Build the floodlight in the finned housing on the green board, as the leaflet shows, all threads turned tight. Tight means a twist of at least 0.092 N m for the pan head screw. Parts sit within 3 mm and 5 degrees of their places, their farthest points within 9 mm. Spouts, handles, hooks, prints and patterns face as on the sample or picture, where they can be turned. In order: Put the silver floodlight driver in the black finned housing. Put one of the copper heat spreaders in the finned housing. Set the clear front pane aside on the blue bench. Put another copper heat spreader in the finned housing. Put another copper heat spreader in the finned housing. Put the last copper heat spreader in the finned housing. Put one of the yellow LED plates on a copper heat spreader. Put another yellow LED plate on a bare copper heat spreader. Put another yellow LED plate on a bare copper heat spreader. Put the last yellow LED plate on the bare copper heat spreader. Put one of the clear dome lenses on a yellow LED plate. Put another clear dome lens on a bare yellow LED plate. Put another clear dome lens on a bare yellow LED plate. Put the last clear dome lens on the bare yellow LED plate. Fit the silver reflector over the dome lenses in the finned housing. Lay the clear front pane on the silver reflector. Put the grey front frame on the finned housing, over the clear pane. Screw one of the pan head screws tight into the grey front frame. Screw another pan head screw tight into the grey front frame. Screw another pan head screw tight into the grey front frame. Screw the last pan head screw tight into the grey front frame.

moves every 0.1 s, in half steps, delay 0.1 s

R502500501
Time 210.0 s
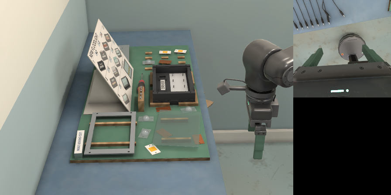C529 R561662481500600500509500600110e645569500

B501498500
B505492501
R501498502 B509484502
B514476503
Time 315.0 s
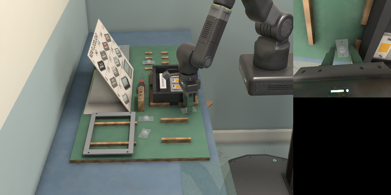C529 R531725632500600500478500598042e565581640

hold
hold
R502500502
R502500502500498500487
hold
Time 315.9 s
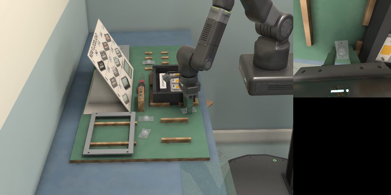C529 R531727632500600500477500597033e564582639

R502500502500500500495
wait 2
R502480502
R501458504
R499434506500502500500
R498420514500504500500
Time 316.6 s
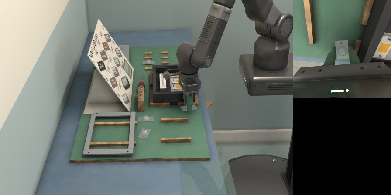C529 R531722632500600500477500597033e567579641

R493438532500508500500
R487468551500512500500
R478488573500518500500
R476496585500522502500
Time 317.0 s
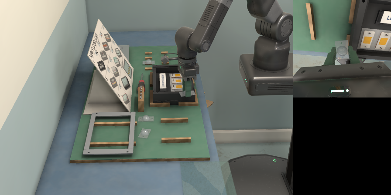C529 R529710639500600500483500599033e572570651

R479500577500520502500
R484500560500516500500
R490508538502510500500
R495518519
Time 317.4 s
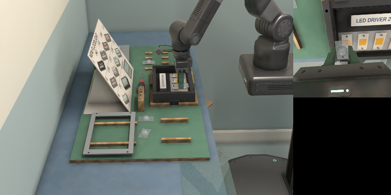C529 R524710655500600500498500600033e568569659

R499528508
R501532504
R502520500
hold
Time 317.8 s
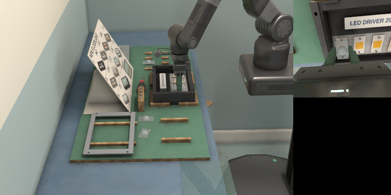C529 R523715657500600501499499600033e563573659

R502498502
hold
R502500502498502500500
R502506502
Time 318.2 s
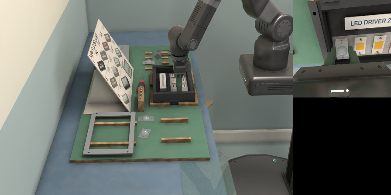C529 R523716657500600501499499600033e563574658

R502512502
R502514502
R502514502
R502508502
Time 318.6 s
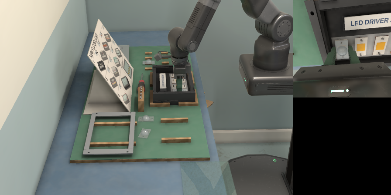C529 R524719657500600500500500600033e561575658

hold
hold
R502500502500500500510
R502500502500500500507
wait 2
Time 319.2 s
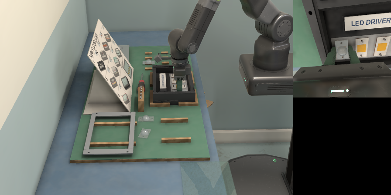C529 R524720657500600500500500600033e560576657

hold
hold
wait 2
R500476500
R500458500
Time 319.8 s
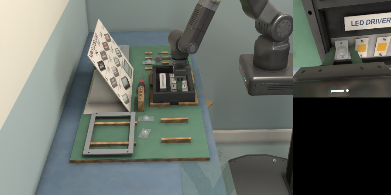C529 R524720657500600500500500600040e560576657

R502458502
R502468502
R499482496500498500500
R494494487500492500500
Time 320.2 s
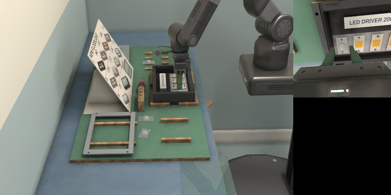C529 R524712657500600500500500600040e566571660

R485500470500482500500
R475500452500472500505
R463498429500458500500
R454498413500448500500
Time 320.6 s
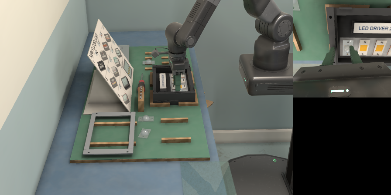C529 R520711651500600500487500599040e566572657

R445500396500440500500
R439500387500434500500
R437498383498430500500
R437498383498430500500
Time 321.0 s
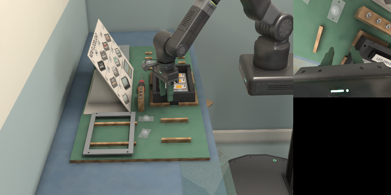C529 R508711628500600501445500583045e562580646

R442498388498434500500
R445502398498440502500
R455510417498450502500
R466520435498460500500
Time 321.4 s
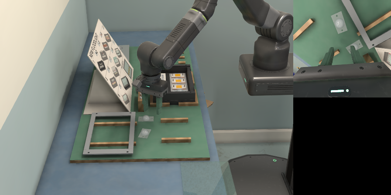C529 R494712603500600500411500546045e557592634

R476520457498474500500
R486516476500484502500
R496508490
R502502498
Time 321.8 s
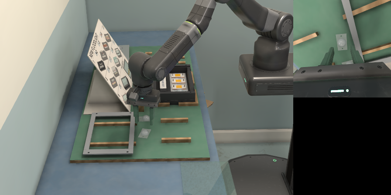C529 R488716592500600500403500525045e553601628

R502498502498500500500
hold
hold
R502516502500502500500
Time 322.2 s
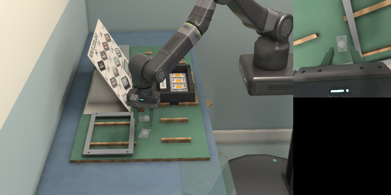C529 R488717592500600500403500524045e553602627

R502536500500504500500
R500542500
R500536502
R503522504
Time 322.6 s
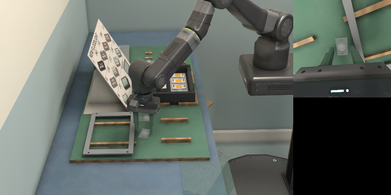C529 R488723591500600500403500526045e552606626

R502510502
R502502502
hold
hold
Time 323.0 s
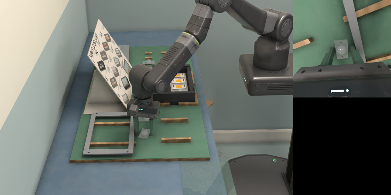C529 R488727592500600500403500526045e551608625

R502498502500500500484
hold
hold
hold
hold
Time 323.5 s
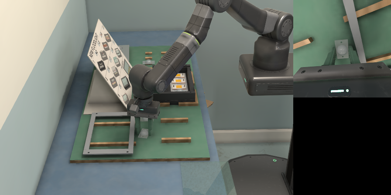C529 R488727592500600500403500526033e551608625

hold
R502498502500500500495
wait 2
R502480502
R502458502
R503436504
R503428506500502500500
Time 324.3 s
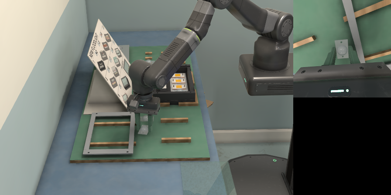C529 R488721592500600500403500526033e552605626

R507444519500508500500
R516472534500516500500
R526492556500526500500
R534498575500536500500
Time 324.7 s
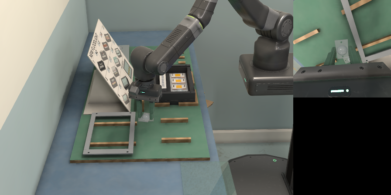C529 R491711597500600500406500534033e555597630

R544498598500544500500
R552496613500552500500
R556496620500556500500
R556498622500558500500
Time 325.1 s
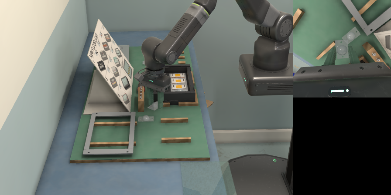C529 R500711619500600499424500565033e559586640

R558500624502558498500
R558498624502558498500
R556498622500558500500
R553498619500554500500
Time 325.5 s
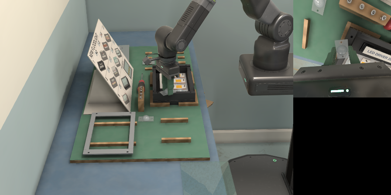C529 R513711646500600500460501592033e562576653

R547498603502546500500
R539498583502540500500
R529500560502530500500
R521502541502518500500
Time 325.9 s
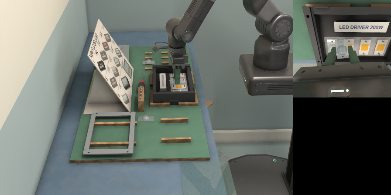C529 R522711667500600500494500600033e564570665

R512510522500510500500
R505518507
R500522502
R500518500
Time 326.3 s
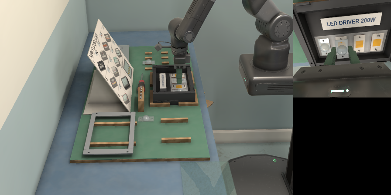C529 R524714671500600500500500600033e563571667

R502508500
hold
R502500502
hold
hold
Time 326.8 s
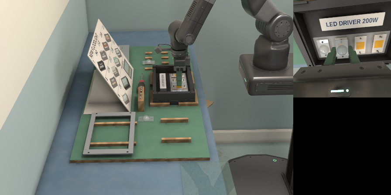C529 R524716671500600500500500600033e561573667

hold
R502498500
hold
R502500500
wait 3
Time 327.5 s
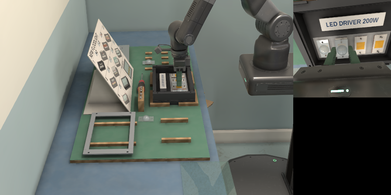C529 R524716671500600500500500600033e561573666

R502506500
R502512500
R502514502
R502512502
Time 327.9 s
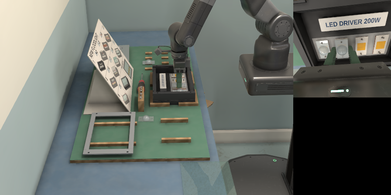C529 R524718671500600500500500600033e559574666

R502508502
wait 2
R502500500500500500510
R502500500500500500507
hold
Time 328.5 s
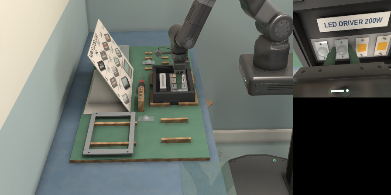C529 R524720671500600500500500600033e558575665

hold
hold
hold
hold
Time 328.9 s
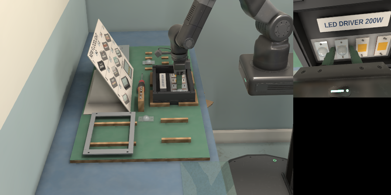C529 R524720671500600500500500600040e558575665

hold
R502476502
R500458500
R496458490
R488468478
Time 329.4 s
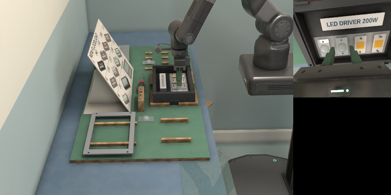C529 R524714671500600500500500600040e561572667

R475482460
R461494442500500500505
R449500420
R438500403
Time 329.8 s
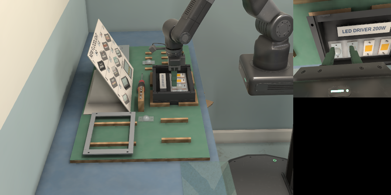C529 R517711660500600500500500600040e563572663

R433500394
R430500390
R433500394
R438500401
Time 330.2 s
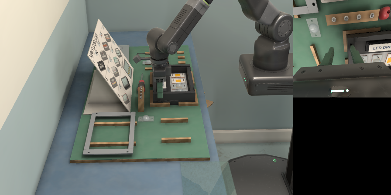C529 R501712636500600500500500600045e559579652

R447510418
R459520438
R473522460
R486516476
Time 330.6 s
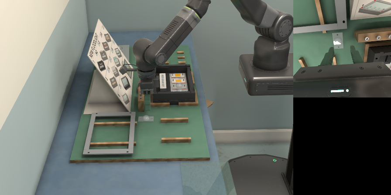C529 R490715619501600500500500600045e553590642

R494508489
hold
hold
hold
hold
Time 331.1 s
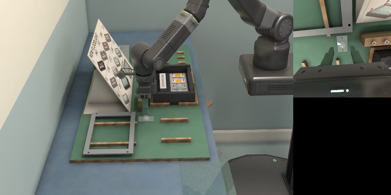C529 R489717617500600500500500600045e551593640

R503518504
R503536504500502502500
R502542502500504500500
R502536502
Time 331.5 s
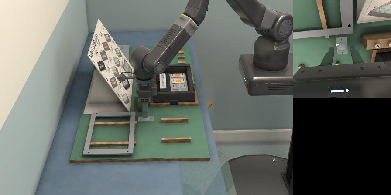C529 R489722617500600500501500600045e550595639

R503522504
R502510502
hold
hold
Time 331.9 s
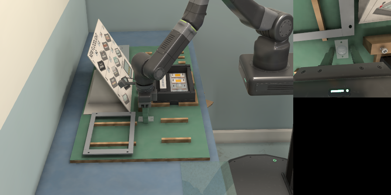C529 R489727617500600500502500600045e548599637

R502500502500500500484
hold
hold
hold
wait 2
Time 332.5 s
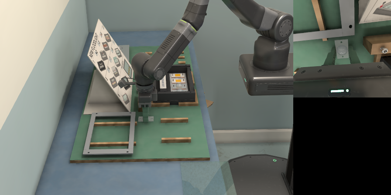C529 R489727617500600500502500600033e548599637

R500500502500500500495
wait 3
R502480502
R502460502
R503436504
R506426509
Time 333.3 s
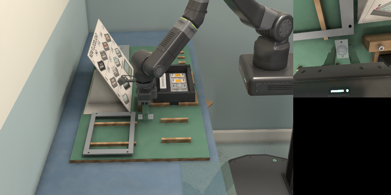C529 R489723617500600500502500600033e549596638

R512444522
R521474539
R531492560
R541498580
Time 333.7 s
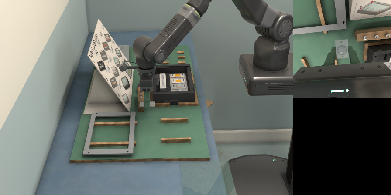C529 R491711621500600500502500600033e554588643

R552498599500498500500
R561498613
R564498619
R562498621
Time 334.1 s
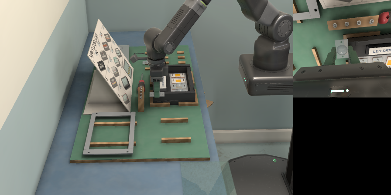C529 R502711642500600500501500600033e558579654

R562498621502498500500
R561498617
R555498602500498500500
R545500585
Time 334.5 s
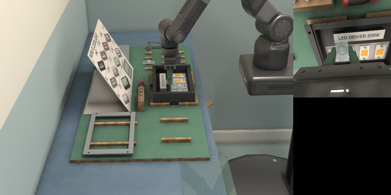C529 R516711669500600500500500600033e561572667

R534500565
R524502546
R515510526
R508518509
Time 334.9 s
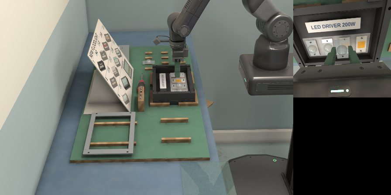C529 R523712684500600499500501600033e563569675

R502520502
R502518500
hold
hold
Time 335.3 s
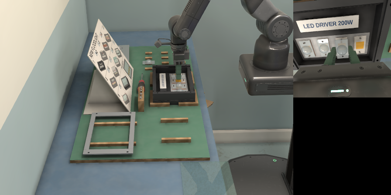C529 R524716685500600500500500600033e559572675

R502498502
hold
R502500500
R502508500
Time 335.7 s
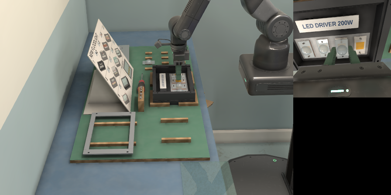C529 R524716685500600500500500600033e559572675

R502514500
R502516500
R500514500
R502508502
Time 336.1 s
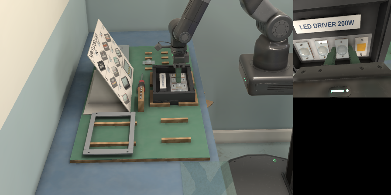C529 R524719685500600500500500600033e557574675

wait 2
R502500500
R502500500500500500510
R502500500500500500507
hold
